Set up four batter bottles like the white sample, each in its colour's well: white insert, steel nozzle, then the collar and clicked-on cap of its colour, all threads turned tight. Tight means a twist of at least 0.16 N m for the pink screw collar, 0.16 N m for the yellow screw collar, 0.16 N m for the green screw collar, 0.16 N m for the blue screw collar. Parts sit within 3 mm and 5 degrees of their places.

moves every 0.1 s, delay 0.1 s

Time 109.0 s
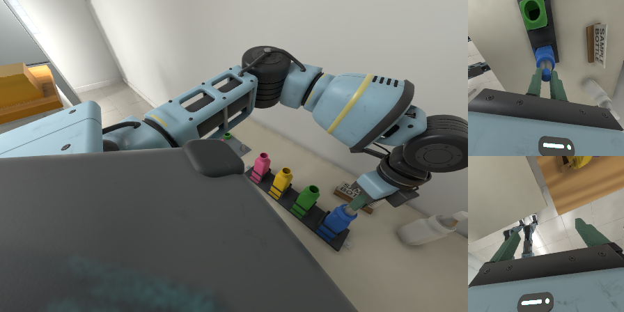C547 R600581188500600500552500415110e582541115 L578596298501600500596499529017e514533340 E558547

L499502500
L500498500e500495499
L500495500
L500495500
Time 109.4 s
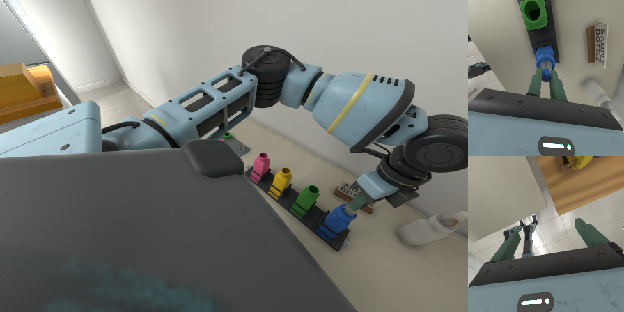C547 R600581188500600500552500415110e581540114 L577595297500600500596500529017e513532339 E558547

hold
hold
hold
L500502500
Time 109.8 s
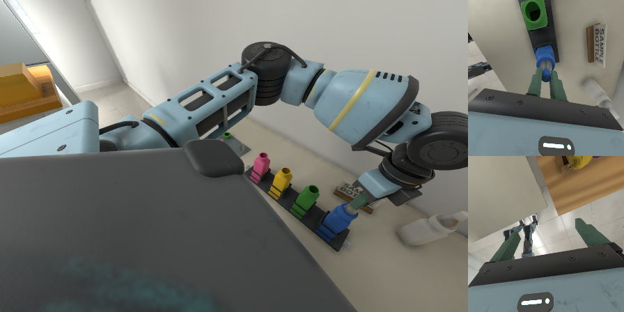C547 R600581188500600500552500415110e581540114 L577594298500600500596500529017e513531339 E558547

L499505500500500500511
hold
hold
hold
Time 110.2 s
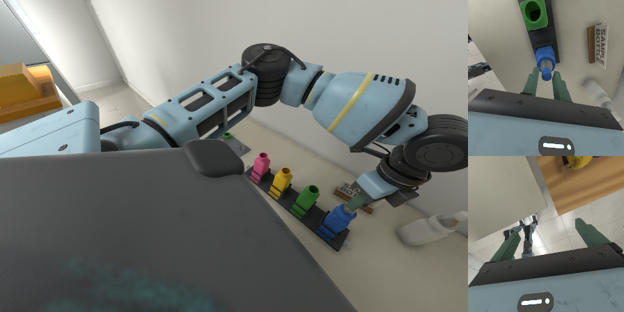C547 R600581188500600500552500415110e581540114 L577595298500600500596500529028e513532339 E558547

L500498500500499500500
L499484501500498500500
L496471503500496500504
L482477511500495500500
L466492519500494500500e469491523
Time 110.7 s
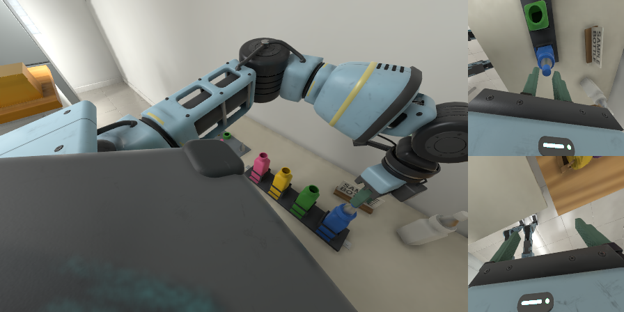C547 R600581188500600500552500415110e581540114 L575587299501600500594499533032e509528342 E558547

L458505525500494500500
L457512525500494501500
L457517525500494501500
L458516524500495500500
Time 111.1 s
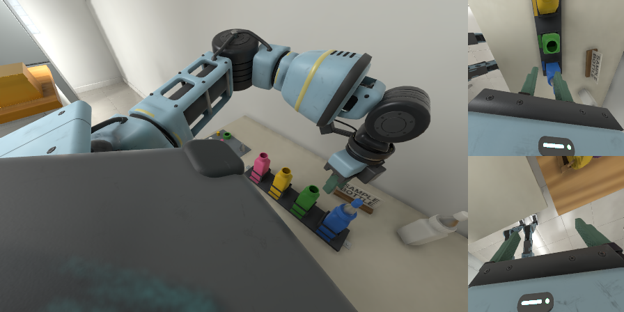C547 R600581188500600500552500415110e581540114 L560589308500600500591499541032e497528351 E558547

L457516524500495500500e455506519
L457515525500494501500
L457515525500494501500
L457517524500494501500
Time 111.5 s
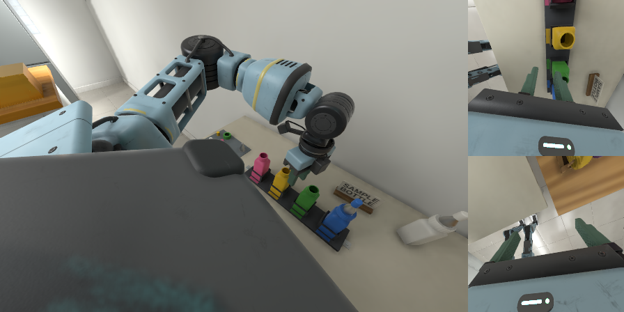C547 R600581188500600500552500415110e581541114 L541596319501600501587499549032e477532360 E558547

L458515525500494500500
L457515525500494500500
L457516524500494501500
L457516524500494501500
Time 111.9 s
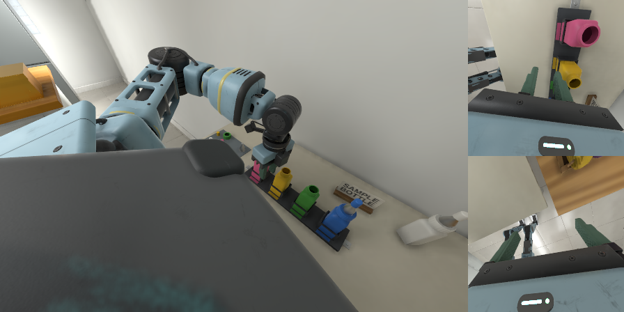C547 R600581188500600500552500415110e581541114 L522603330501600500582499557032e454538363 E558547

L458515524500495500500
L457515524500495500500
L457516524500494501500
L456516523500494501500
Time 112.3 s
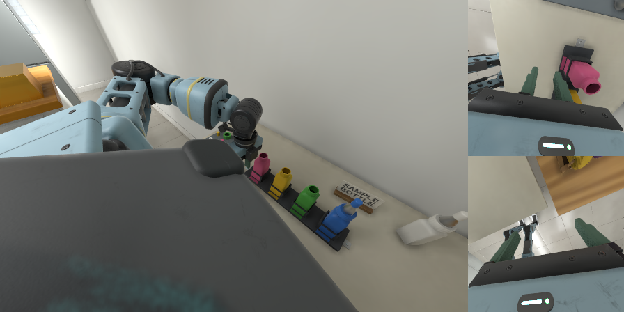C547 R600581188500600500552500415110e581541114 L501611342500600500577500564032e424546357 E558547

L455516521500494500500
L455515519501494500500e454510470
L455515517501494500500e458511468
L456515515500495500500e462509469
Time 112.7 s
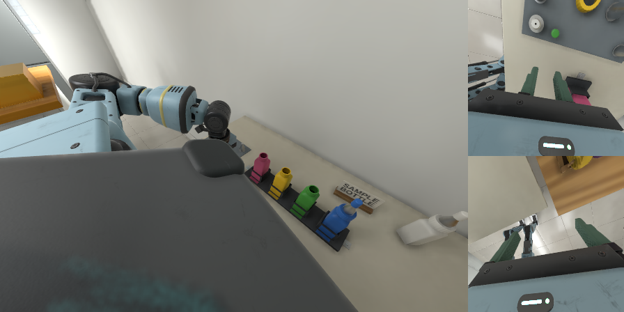C547 R600581188500600500552500415110e581541114 L484617350500600500571500570032e408548348 E558546

L462512512500495501500e471505473
L471510509500496501500e479504479
L484506505e488502488
Le497499497
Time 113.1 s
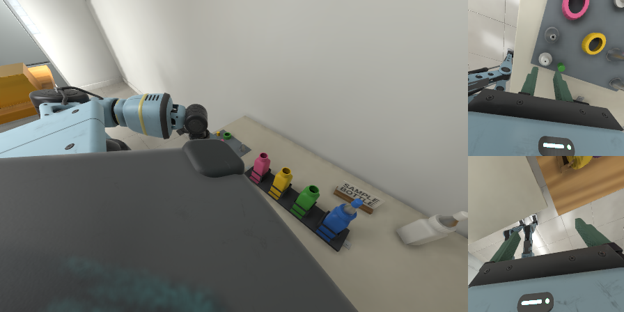C547 R600581188500600500552500415110e582541114 L467623355500600500566500575032e395552336 E558546

hold
hold
L500513500
L500526500
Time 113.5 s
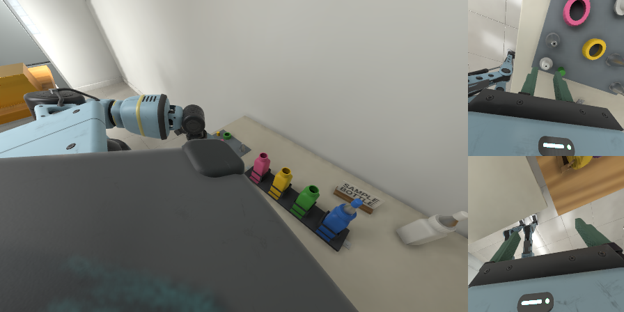C547 R600581188500600500552500415110e581541114 L466624356500600500566500575032e394552336 E558547

L500528500
L500523500e504502506
L500513500
L500504500
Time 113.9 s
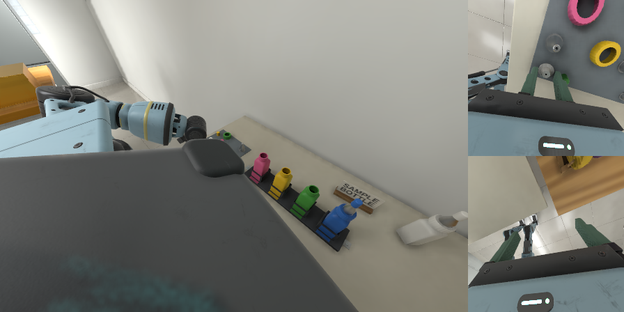C547 R600581188500600500552500415110e581541114 L466635356500600500566500575032e397551339 E558547

hold
hold
L500500500500500500482
hold
hold
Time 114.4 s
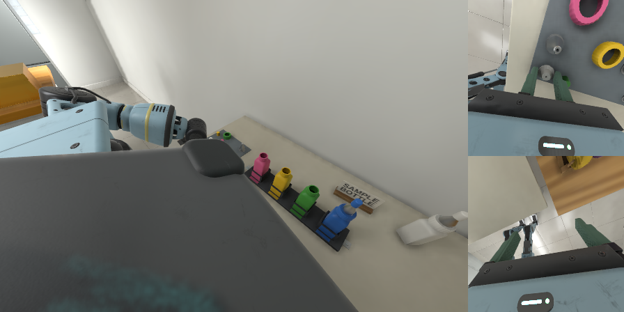C547 R600581188500600500552500415110e581541114 L466636356500600500566500575028e397551339 E558547

hold
L502497499
L509486496500498500493
L519475492500496500504
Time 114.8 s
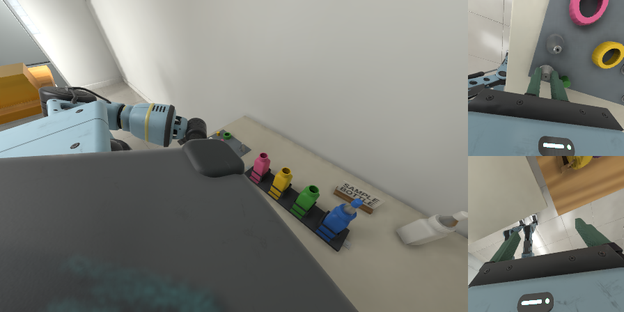C547 R600581188500600500552500415110e581541114 L466635356500600500566500575019e397551339 E558547

L532473487500495500500
L542477483500493500500
L547479482500492500500
L547479481500492500500
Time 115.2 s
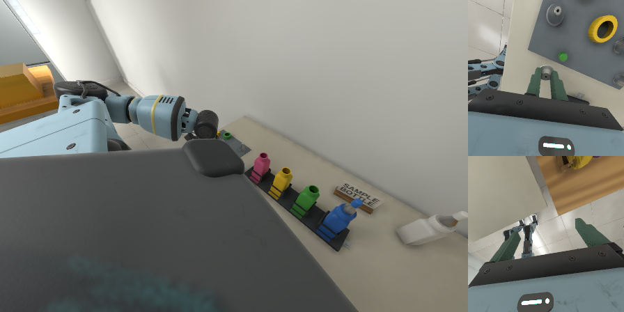C547 R600581188500600500552500415110e582541115 L479625351500600500559500580019e405550346 E558547

L546479480500492499500
L546480480500492499500
L547480481500492500500e554485521
L547479481500492500500e557481516
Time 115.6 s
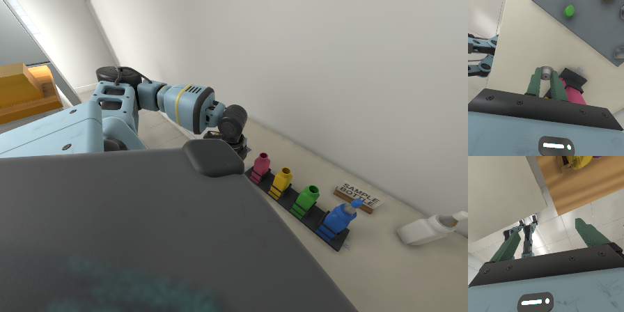C547 R600581188500600500552500415110e582541115 L502614341500600500548500588019e432544360 E558547

L546479481500492500500
L546479481500492499500
L546480481500492500500
L547480481500492500500e553484498
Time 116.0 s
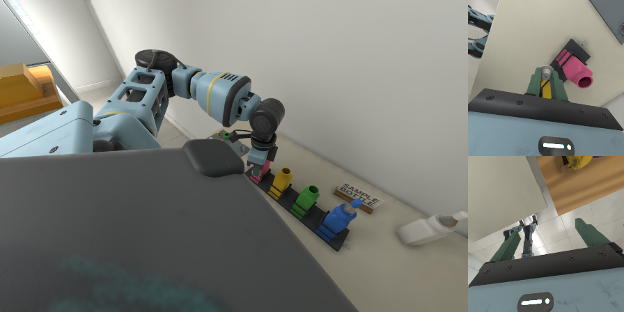C547 R600582188500600500552500415110e582541115 L520606333500600501538500592019e451538363 E558547

L547481480500492499500e552482493
L548483480500492499500
L549489480500492499500
L548496480500492500500
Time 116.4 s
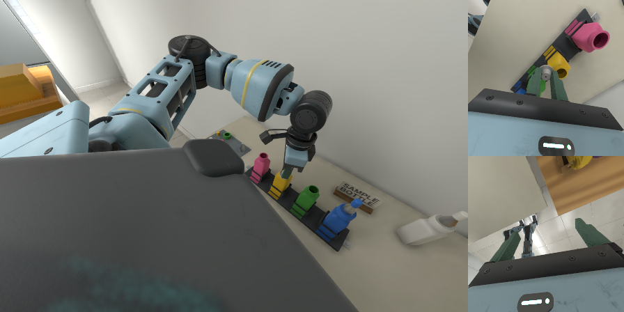C547 R600581188500600500552500415110e582541115 L544597324500600500525500597019e480531359 E558547

L541500483500493500500
L531503487500495499500e530500487
L517503493e516498492
hold
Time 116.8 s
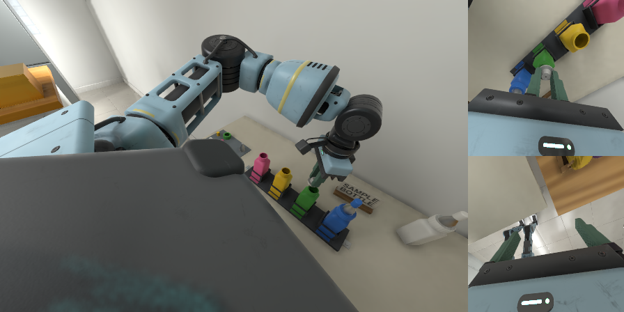C547 R600581188500600500552500415110e581541115 L558597317499600500516500599019e493530354 E558546

hold
hold
hold
hold
